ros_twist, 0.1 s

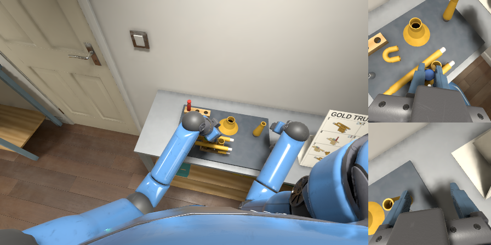R 413 -532 129, 42 -40 -82, -69 -72 0, 80. L 432 -212 180, 20 -54 -82, -94 -35 0, 21. Base. Camera 99 -12 831, 53 -9 -84, -16 -99 0

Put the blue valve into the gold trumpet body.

right_twist: {linear: {x: 0.000, y: 0.000, z: 0.000}, angular: {x: 0.00, y: 0.00, z: 0.00}}
right_gripper: {position: 0.080}
left_twist: {linear: {x: -0.008, y: -0.001, z: -0.116}, angular: {x: 0.00, y: 0.00, z: 0.00}}
left_gripper: {position: 0.015}
cmd_vel: {linear: {x: 0.000, y: 0.000}, angular: {z: 0.00}}
